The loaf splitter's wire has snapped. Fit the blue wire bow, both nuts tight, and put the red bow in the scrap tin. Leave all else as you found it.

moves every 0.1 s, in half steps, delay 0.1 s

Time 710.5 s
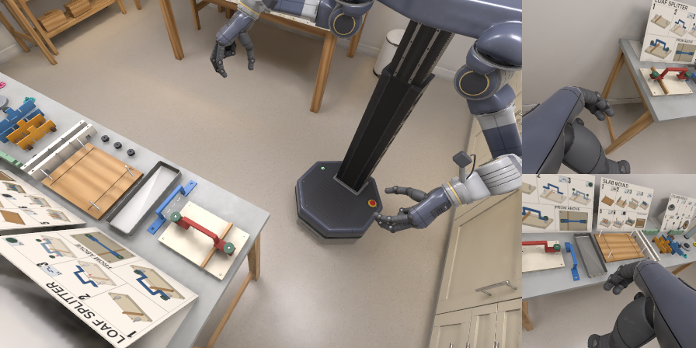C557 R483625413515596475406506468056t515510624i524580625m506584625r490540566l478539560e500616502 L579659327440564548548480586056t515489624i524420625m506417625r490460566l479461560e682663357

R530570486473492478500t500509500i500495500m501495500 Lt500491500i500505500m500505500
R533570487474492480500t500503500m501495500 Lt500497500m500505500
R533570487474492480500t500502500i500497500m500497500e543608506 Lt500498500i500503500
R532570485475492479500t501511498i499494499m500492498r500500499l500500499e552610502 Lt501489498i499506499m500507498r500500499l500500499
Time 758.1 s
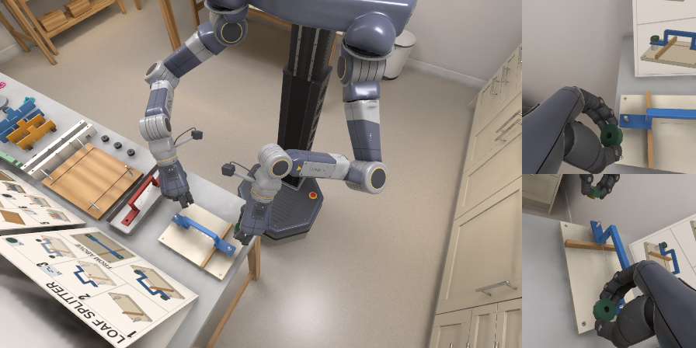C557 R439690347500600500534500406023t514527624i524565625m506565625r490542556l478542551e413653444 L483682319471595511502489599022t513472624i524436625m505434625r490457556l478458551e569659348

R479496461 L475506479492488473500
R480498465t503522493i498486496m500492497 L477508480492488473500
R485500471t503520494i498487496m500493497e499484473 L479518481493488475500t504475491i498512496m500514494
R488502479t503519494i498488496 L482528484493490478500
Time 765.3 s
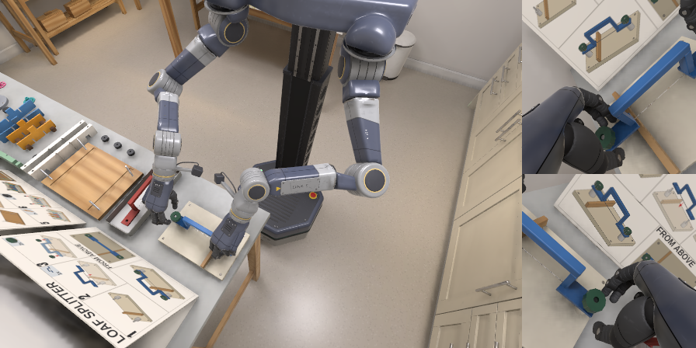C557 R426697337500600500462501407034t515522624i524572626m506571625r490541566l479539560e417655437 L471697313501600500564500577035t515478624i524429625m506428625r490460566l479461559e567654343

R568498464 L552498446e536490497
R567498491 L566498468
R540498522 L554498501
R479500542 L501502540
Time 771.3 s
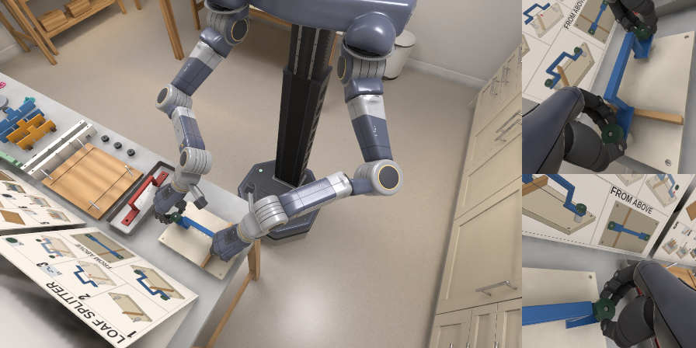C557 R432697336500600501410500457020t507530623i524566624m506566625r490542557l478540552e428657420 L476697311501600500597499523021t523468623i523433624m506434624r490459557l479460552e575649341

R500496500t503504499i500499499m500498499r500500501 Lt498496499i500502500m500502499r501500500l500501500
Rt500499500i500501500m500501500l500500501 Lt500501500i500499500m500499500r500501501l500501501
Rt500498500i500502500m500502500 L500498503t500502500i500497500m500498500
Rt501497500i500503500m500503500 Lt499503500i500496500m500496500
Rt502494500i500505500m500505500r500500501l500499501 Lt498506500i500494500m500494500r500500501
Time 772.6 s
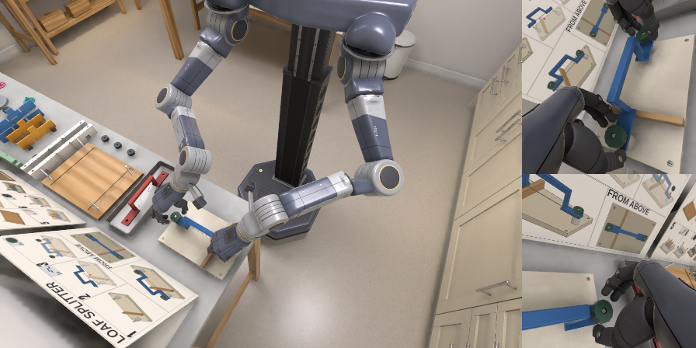C557 R432693336500600501409500458040t514519624i524574625m506574625r490539564l478539559e427655419 L476693311500600500597500522040t516480625i523426626m506426625r490460564l478461558e575648340

R499438511498498497500t501494500i500506500m500506500e482476496 L514428504505494506500t499506500i500494500m500495500e520474489
R493438523493498491500t500490500i500510500m500510500e478490517 L529438508511488511500t499510500i500490500m500490500e532492502
R489446534488498484500m500509500e476504537 L539454510515484516500i500491500r500499501
R488460543485496481500 L543468512516482518500
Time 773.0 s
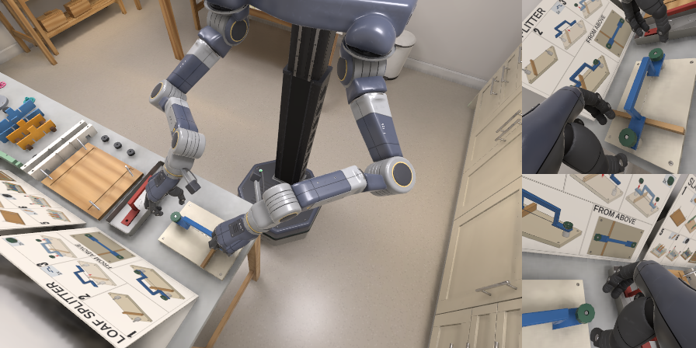C557 R431680340507600495410504457057t515511624i524583625m506583625r490540566l478539559e423653423 L481679312492599507595506531056t515488625i523417626m506417626r490460566l478461559e583646341

R486470547484494480500 L544474511519480518500
R484476551483496478500 L547476511521480519500
R484476551483496478500 L547476511521480519500
R484476551483494478500 L548478513519480518500
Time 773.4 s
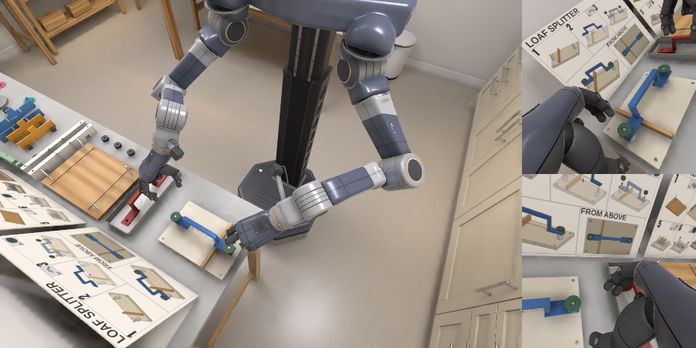C557 R428674350523596482413512453060t515509624i524584625m506584625r490540566l478539559e420660438 L491674315475595519587513547059t515490625i523416626m506416625r490459566l478461559e594653349

R484476551483494478500 L548478513519482518500
R484476551483496475500 L548478513521482519500e536528548
R484476551483496475500 L548480513521480519500e534526550
R484478551483494478500 L546480512519480518500
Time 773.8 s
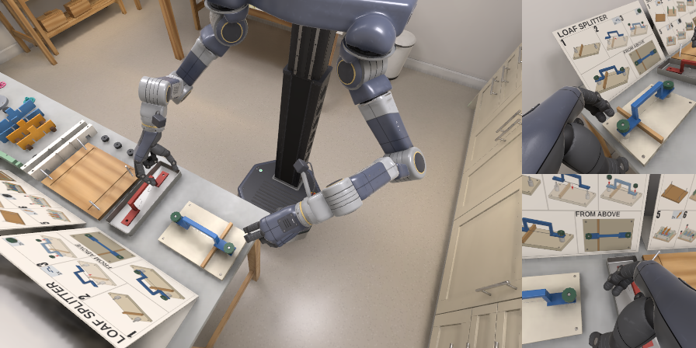C557 R426669360540587471418520447060t515509624i524584625m506584625r490540566l478539559e424667452 L501669317458586528577518562059t515490625i523416626m506416625r490459566l478461559e602659360

R484478551483494478500e521522552 L547478514519480518500
R484478548483496478500 L548478513519480521500
R484478548483496478500 L546480512519480521500
R486480544484496480500 L544480514519482518500
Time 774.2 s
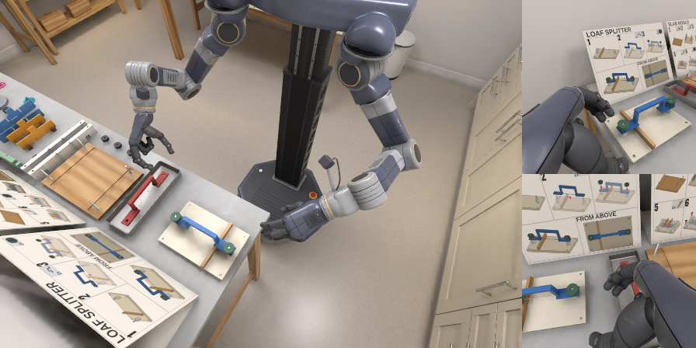C557 R423663371555574461423525441060t515509624i524584625m506584625r490540566l478539559e430672463 L511664320440574531563518576059t515490625i523416626m506416625r490459566l478461559e606667374

R489482537486496483500 L540482512517484515500
R492488529490496487500 L529488508511488511500
R495492519494498492500 L519492505508494507500
R497496510 L511496504505498503500
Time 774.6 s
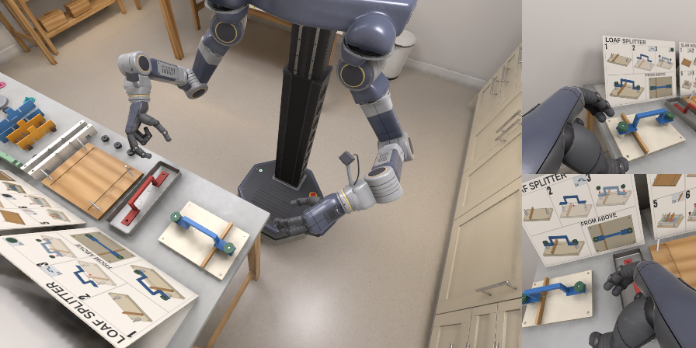C557 R421660377562565456427528437060t515509624i524584625m506584625r490540566l478539559e434675466 L517660322431565532554516583059t515490625i523416626m506416625r490459566l478461559e606670382

hold
hold
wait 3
R500500500 L500500500
hold
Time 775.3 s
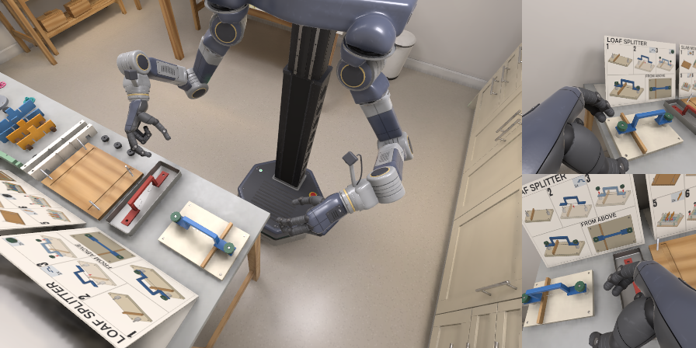C557 R421660377563565456427528437060t515509624i524584625m506584625r490540566l478539559e434675466 L517660322431564533553515583059t515490625i523416626m506416625r490459566l478461559e606671382

R501500502
hold
hold
hold
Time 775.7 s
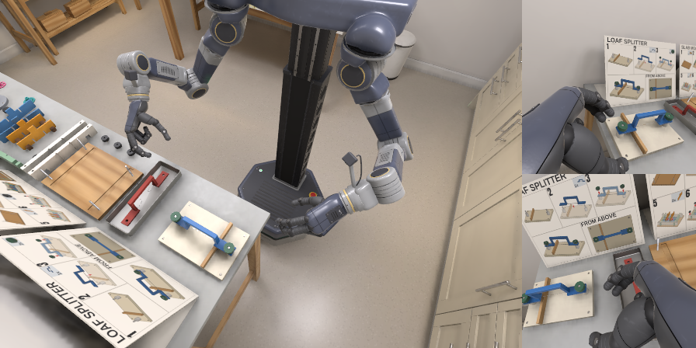C557 R421660377563565456427528437060t515509624i524584625m506584625r490540566l478539559e434675466 L517661322431564533553515583059t515490625i523416626m506416625r490459566l478461559e606671382

hold
hold
hold
hold
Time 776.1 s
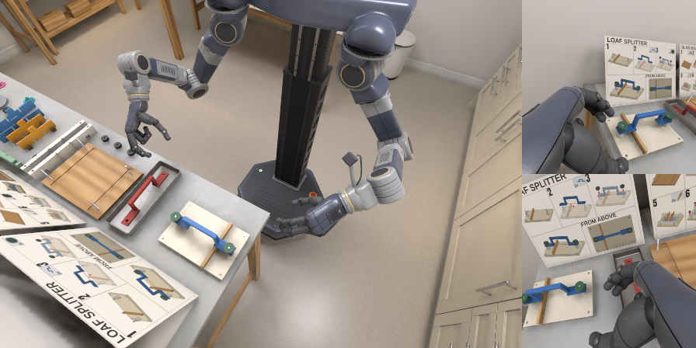C557 R421660377563565456427528437060t515509624i524584625m506584625r490540566l478539559e434675466 L517661322431564533553515583059t515490625i523416626m506416625r490459566l478461559e606671382

done
